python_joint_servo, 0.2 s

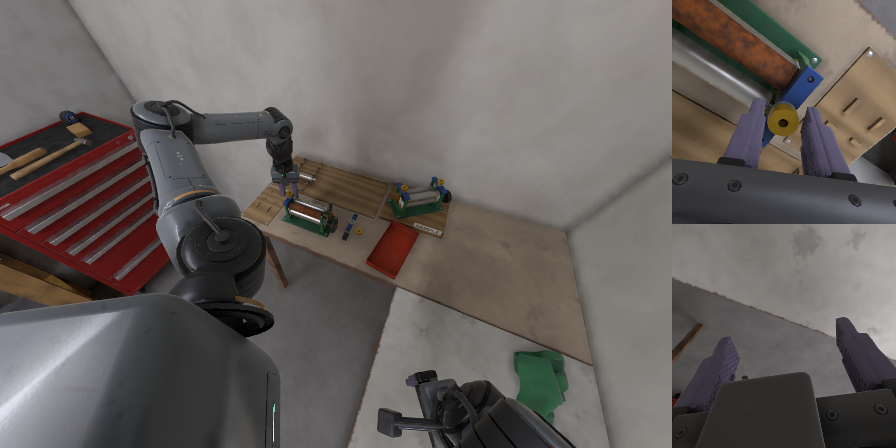R joints 135 0 -119 122 -43 25 -149, 319 24 243, 0 0 -100, 0 -100 0, 94. L joints 74 122 -98 89 -69 9 141, 82 737 125, 0 0 -100, -99 13 0, 35. Torso joints 643. Base. Head 82 52. Camera 171 74 753, 9 61 -79, 99 -14 0
right.servo_j([2.351, -0.004, -2.074, 2.124, -0.753, 0.431, -2.607])
right.gripper.move(0.094)
left.servo_j([1.296, 2.137, -1.708, 1.561, -1.205, 0.151, 2.455])
left.gripper.move(0.035)
torso.move(0.643)
base.move(0.000, 0.000, 0.000)
head.move(1.426, 0.912)

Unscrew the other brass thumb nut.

right.servo_j([2.347, -0.006, -2.077, 2.123, -0.752, 0.426, -2.607])
left.servo_j([1.239, 2.133, -1.703, 1.567, -1.157, 0.179, 2.016])
torso.move(0.645)
head.move(1.424, 0.912)
